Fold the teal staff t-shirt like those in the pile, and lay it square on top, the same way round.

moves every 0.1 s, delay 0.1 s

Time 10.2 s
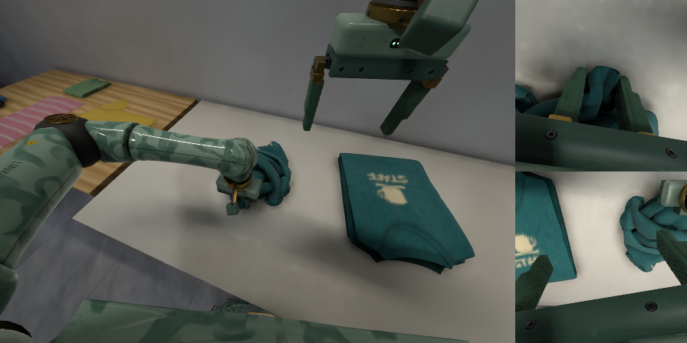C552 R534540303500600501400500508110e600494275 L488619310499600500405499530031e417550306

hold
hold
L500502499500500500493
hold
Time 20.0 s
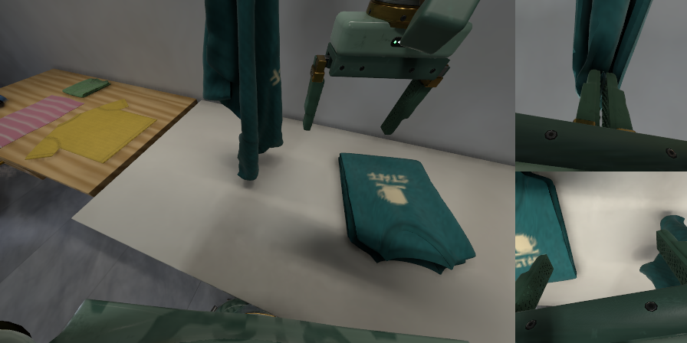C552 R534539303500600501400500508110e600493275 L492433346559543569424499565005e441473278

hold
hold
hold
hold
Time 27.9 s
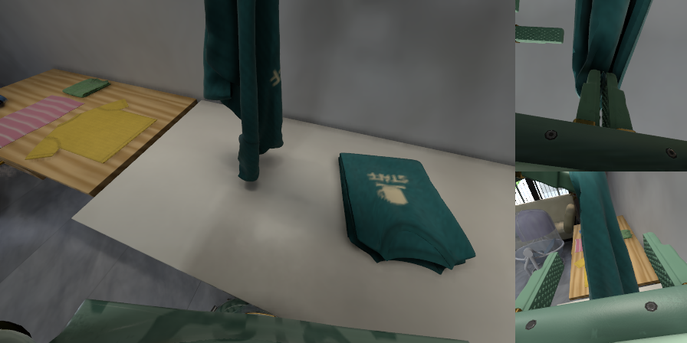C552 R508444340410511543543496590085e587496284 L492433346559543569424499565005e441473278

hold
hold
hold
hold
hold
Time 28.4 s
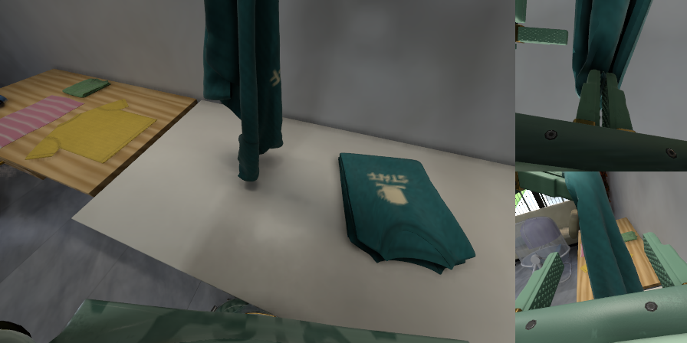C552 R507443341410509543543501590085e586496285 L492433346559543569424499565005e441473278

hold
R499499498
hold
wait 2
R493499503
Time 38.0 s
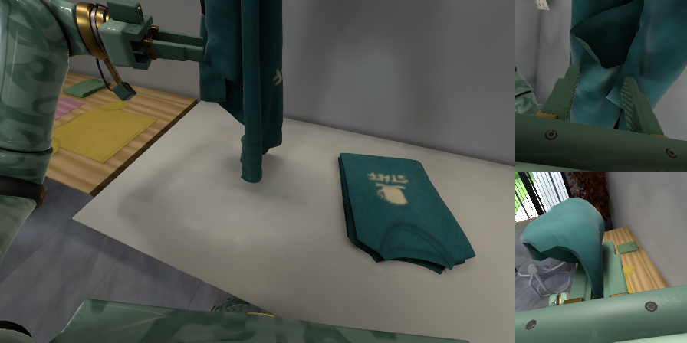C552 R485441351410506544544500590006e563491287 L477524338597518519481500598045e390563286

L504500500
hold
L500499499500500500490
L500499500500500500490
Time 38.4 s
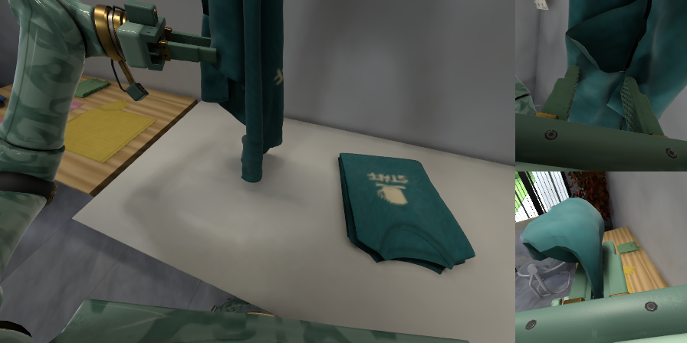C552 R485441351410506544544500590006e563491287 L481524338597518519481500598045e392563288

L500500499500500500490
L500500499500500500490
L500499499500500500490
L500499499500500500490
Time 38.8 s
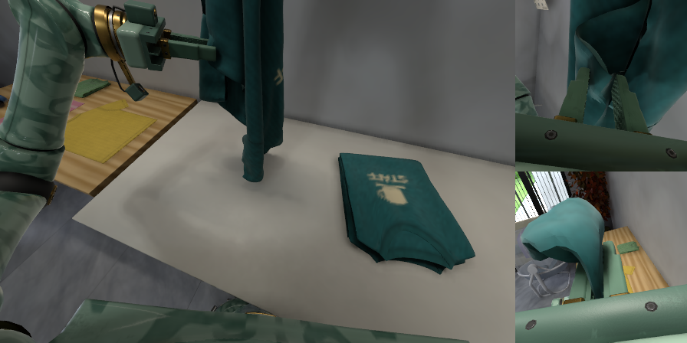C552 R485441351410506544544500590006e563491287 L481524338597518519481500598025e392563288

L500499499500500500491
L500499499500500500492
hold
L500500499500500500495
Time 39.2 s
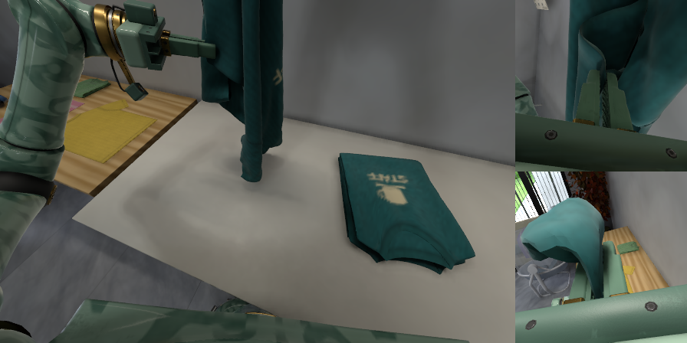C552 R485441351410506544544500590006e563491287 L481524338597518519481500598005e392563288

hold
hold
hold
hold
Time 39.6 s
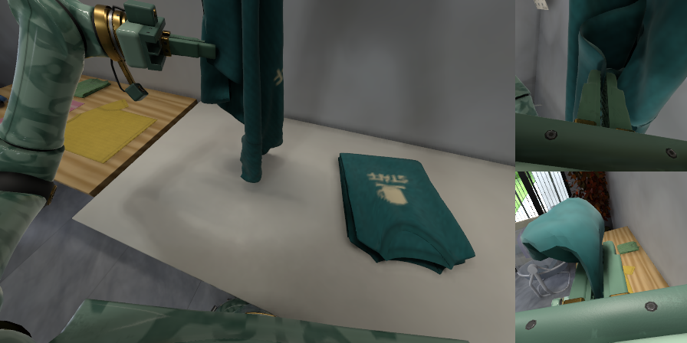C552 R485441351410506544544500590006e563491287 L481524338597518519481500598004e392563288

hold
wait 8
R504500498 L494496500502499502500
R507500498 L487493501503498506500
R511500497 L480488502505498510500
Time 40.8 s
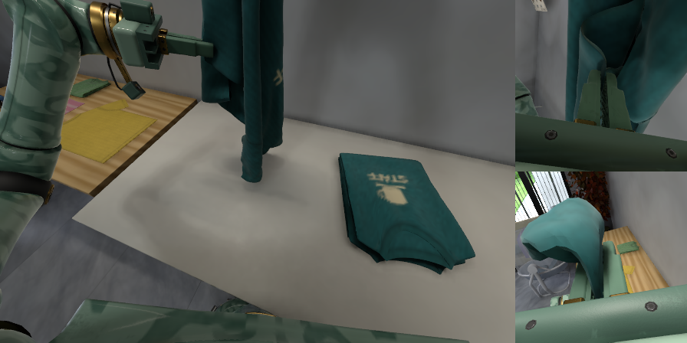C552 R486442351410505544544500590006e563492287 L479523339596520520480498598004e392562288

R513500496 L475484503507497512500
R515501496 L474481503507496513500
R515501496 L476480502507496513500
R515501496 L477478503508497514500
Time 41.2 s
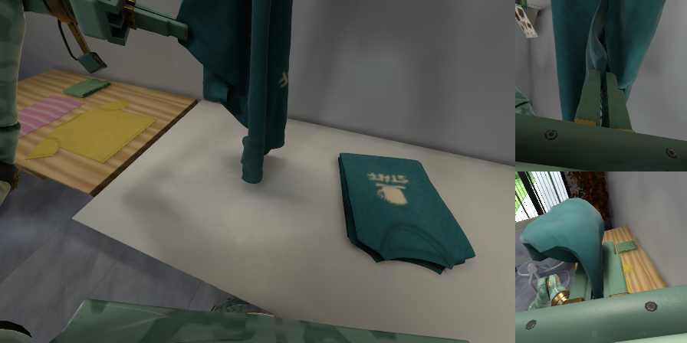C552 R492442350410505544544500590006e569493287 L469517340590534527477485596004e387552287

R515501496 L478477503508497514500
R515501496 L480474503507497513500
R515500496 L481473503507496513500
R515500497 L483472503508496513500
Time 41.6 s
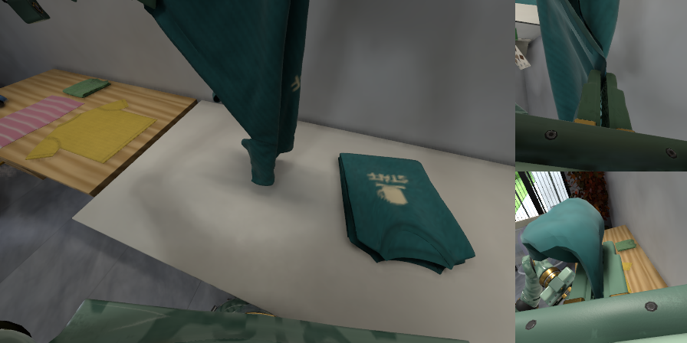C552 R498443349410505544544500590006e575495287 L460507342580548535478470593004e385539288

R515501496 L484471503508496514500
R515501496 L485469504508496514500
R515501496 L487468504508497513500
R515501496 L489467503508497513500
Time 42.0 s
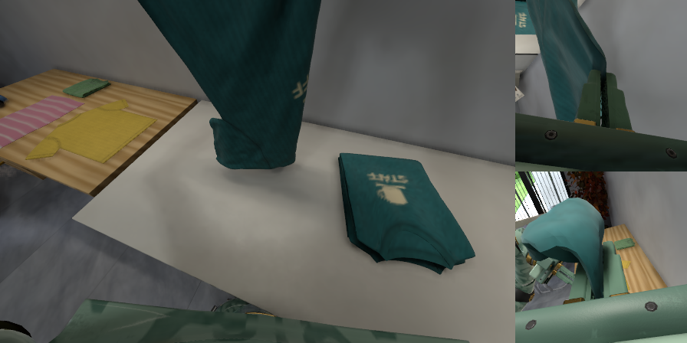C552 R505443348410505544544500590006e580496287 L453494344567559545481455587004e388524290

R514501496 L490466503508496513500
R515500496 L492465503508496513500
R515500496 L493464503508496513500
R515501497 L494463503508496514500
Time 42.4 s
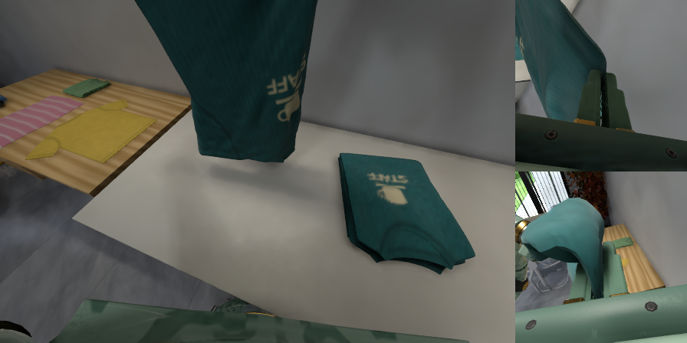C552 R511444347410505544544500590006e585498286 L449479345553565555487442581004e394509290

R515501496 L495462504508496514500
R515501496 L497461504508496513500
R515501496 L500460504508497513500
R515501496 L502460504508497513500
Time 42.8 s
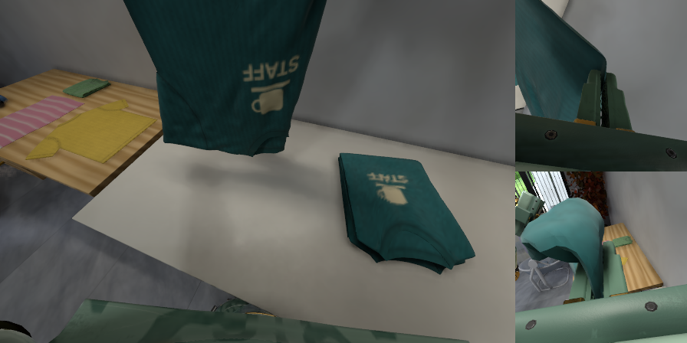C552 R517445346410505544544500590006e590500285 L447463347536567564496432573004e405493288

R514500496 L503461503508496512500
R511500497 L503469502507497510500
R508500498500499500500 L503478501505498507500
L501488501503498504500
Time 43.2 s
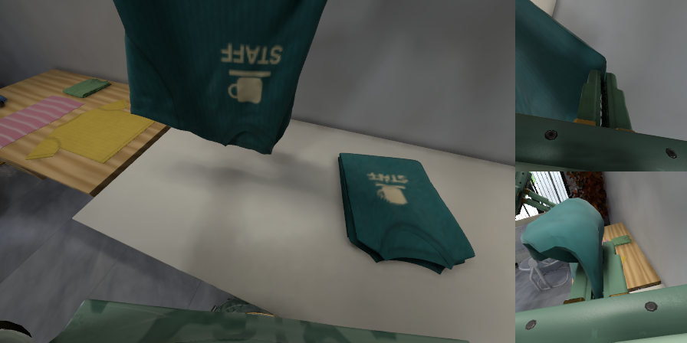C552 R522445345410505544544500590006e593501284 L449448349523566571505426567004e421479283

hold
hold
hold
R501499498 L499500500
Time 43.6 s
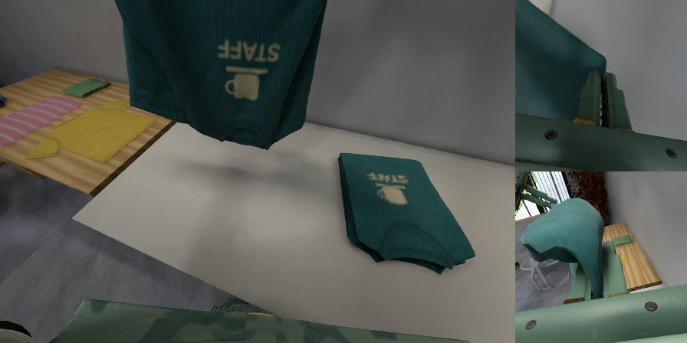C552 R523445345410505543543500590006e594501284 L449446349521565573506425566004e425476281

hold
hold
hold
hold
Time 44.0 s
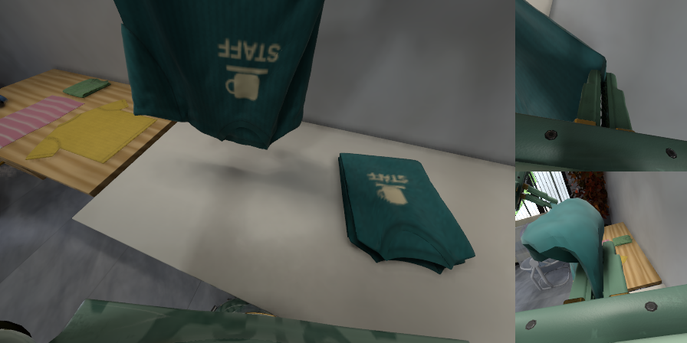C552 R523445344410505543543500590006e594501284 L449446349521565573506425566004e425476281

hold
L499500500
hold
hold
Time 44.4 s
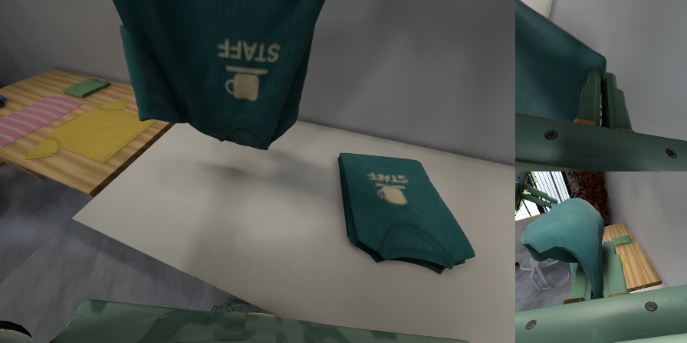C552 R523445344410505543543500590006e594501284 L449446349521565573506425566004e425476281

hold
hold
hold
hold
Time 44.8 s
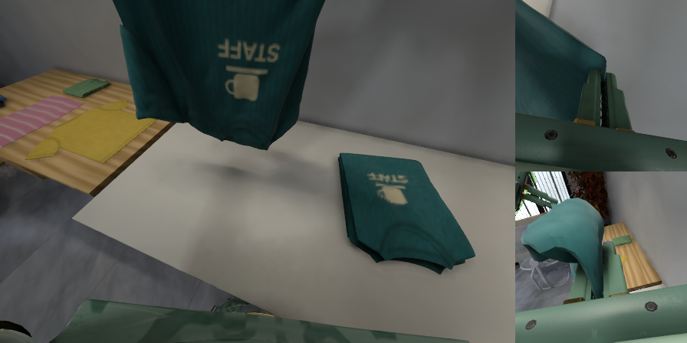C552 R523445344410505543543500590006e594501284 L449446349521565573506425566004e425476281

hold
hold
hold
hold
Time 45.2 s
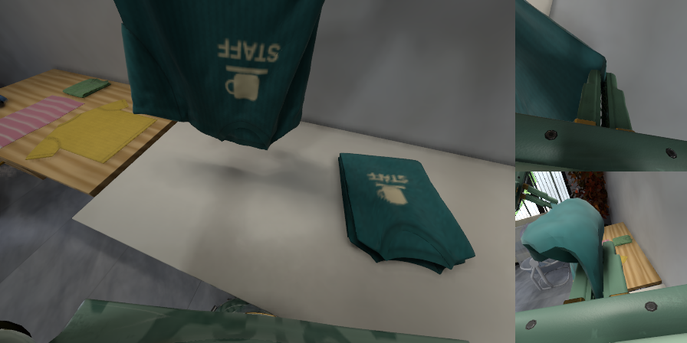C552 R523445344410505543543500590006e594501284 L449446349521565573506425566004e425476281

hold
hold
hold
hold
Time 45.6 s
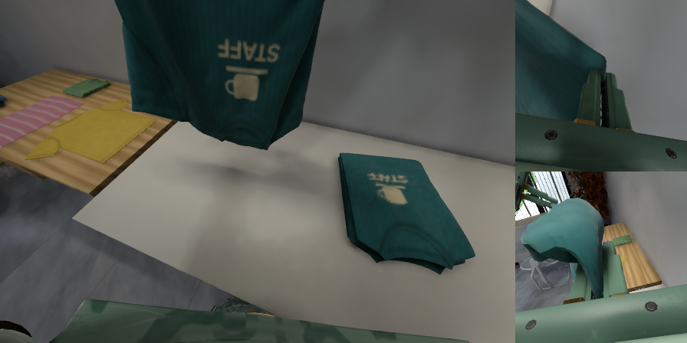C552 R523445344410505543543500590006e594501284 L449446349521565573506425566004e425476281

hold
hold
hold
hold
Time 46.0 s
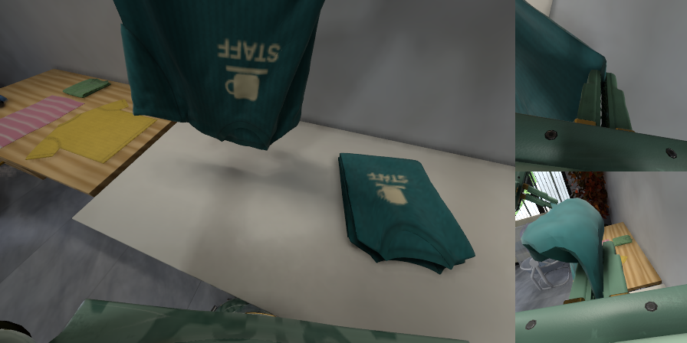C552 R523445344410505543543500590006e594501284 L449446349521565573506425566004e425476281

hold
hold
hold
hold
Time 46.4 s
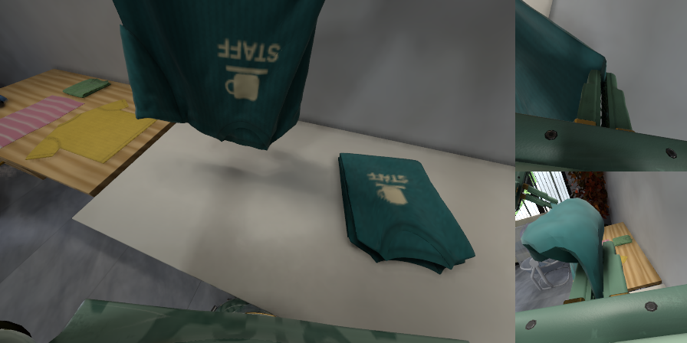C552 R523445344410505543543500590006e594501284 L449446349521565573506425566004e425476281

hold
hold
hold
hold
hold
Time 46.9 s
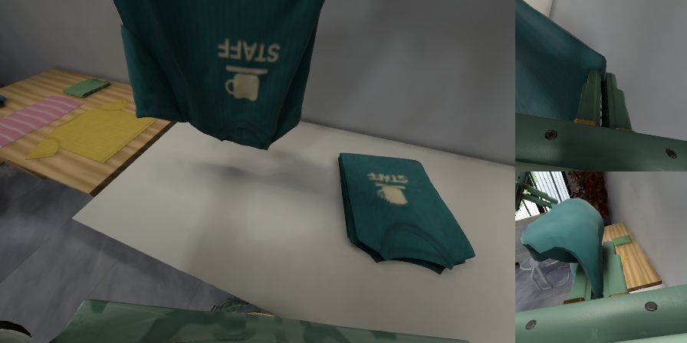C552 R523445344410505543543500590006e594501284 L449446349521565573506425566004e425476281

hold
hold
hold
hold
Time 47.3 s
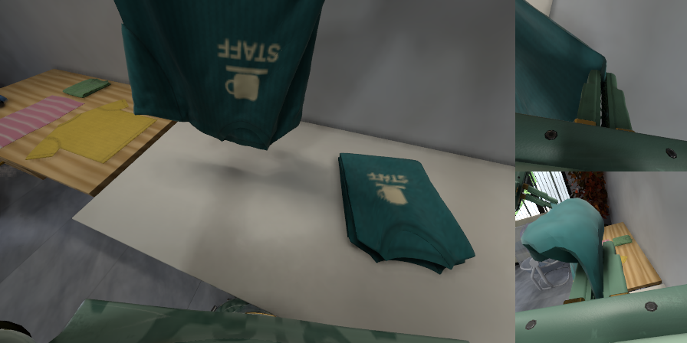C552 R523445344410505543543500590006e594501284 L449446349521565573506425566004e425476281

hold
B499504498
B497511494
B495519489
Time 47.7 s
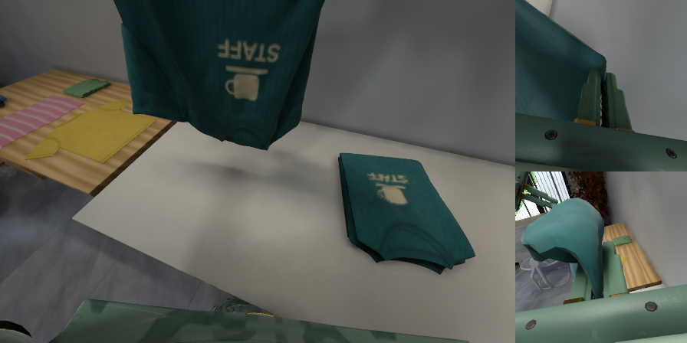C552 R523445344410505543543500590006e593501284 L449446349521565573506425566004e424476281

B494526485
B492533482
B491539478
B490544475
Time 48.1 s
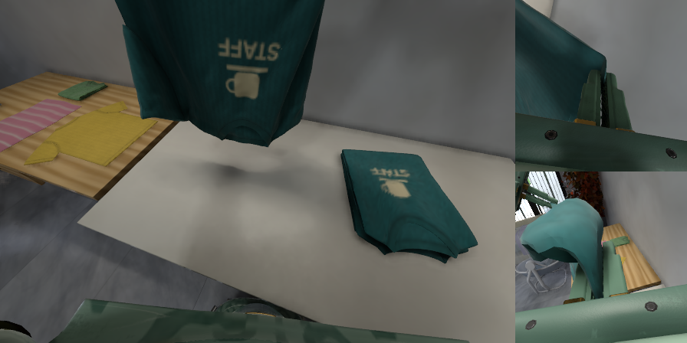C552 R523445344410505543543500590006e594501284 L449446349521565573506425566004e424476281

B489548473
B488550472
B488552471
B489551472
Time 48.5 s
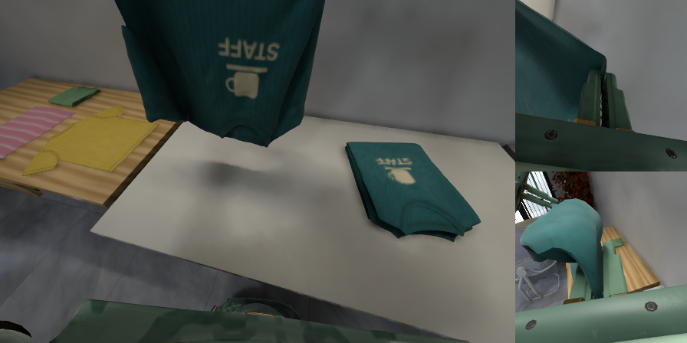C552 R523445344410505543543500590006e594501284 L449446349521565573506425566004e425476281

B489550472
B489548473
B490544476
B491539479
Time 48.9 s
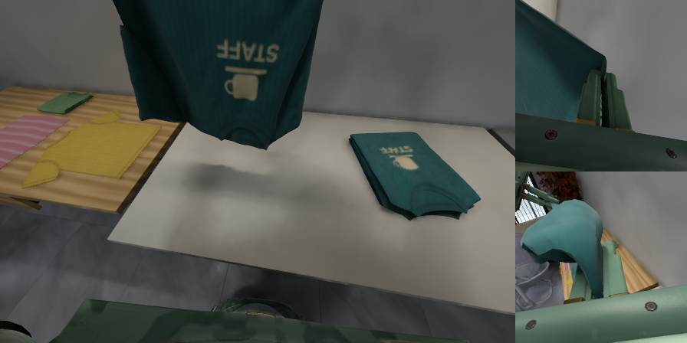C552 R523445344410505543543500590006e594501284 L449446349521565573506425566004e425476281

B492533482
R503500500 B493526485
B495519489
B497511494
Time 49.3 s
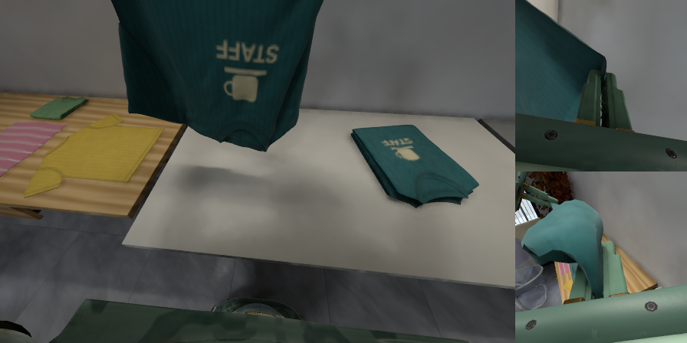C552 R523445344410505543543500590006e594501284 L449446349521565573506425566004e425476281

hold
hold
hold
hold
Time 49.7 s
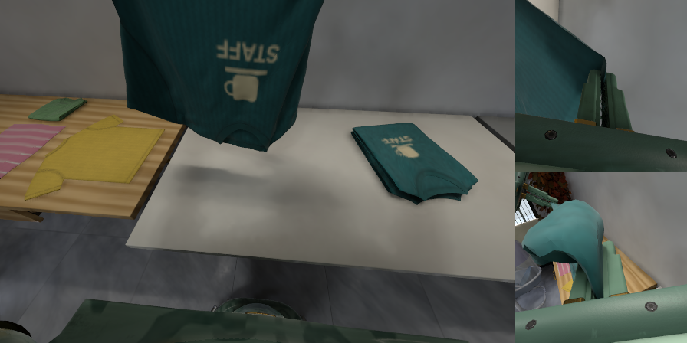C552 R523445344410505543543500590006e594501284 L449446349521565573506425566004e425476281

hold
R500499499 L500499499
hold
hold
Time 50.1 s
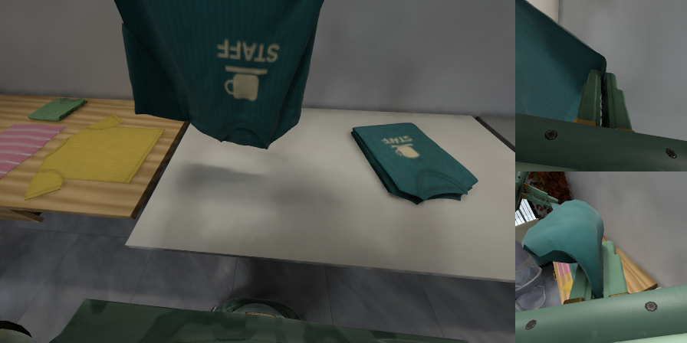C552 R523445344410505543543500590006e594501284 L449446349521565573506425566004e425476281

hold
B502501500
B506501500
L499501501 B510501499
